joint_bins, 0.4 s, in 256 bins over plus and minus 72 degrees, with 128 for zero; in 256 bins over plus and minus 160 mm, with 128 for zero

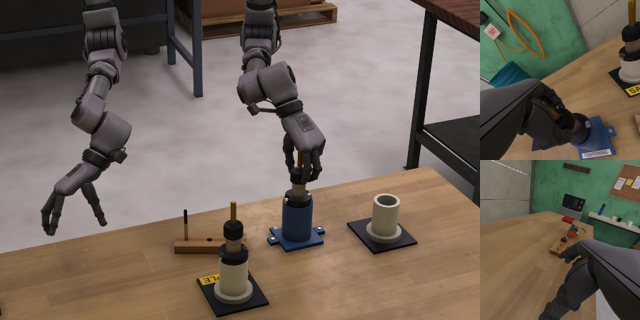R joints 10 -11 76 133 53 -97, 561 -152 124, 36 9 -93, 49 -86 10, 96, tips 15 -12 123, 26 105 124, 5 106 125, -16 106 122, -40 102 103. L joints -12 0 105 -26 -66 45, 395 335 180, -1 0 -100, -77 -64 0, 35, tips 15 -21 124, 23 -72 125, 5 -71 125, -12 -41 58, -27 -38 53. Torso joints 743. Camera 2002 294 1112, -87 -5 -49, -6 100 0

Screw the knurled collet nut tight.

128 128 128 128 128 128 255 128 128 128 128 128 128 128 128 128 128 128 128 128 128 128 123 160 137 205 139 46 55 128 125 128 128 129 128 128 128 128 128 127 127 128 127 127 128
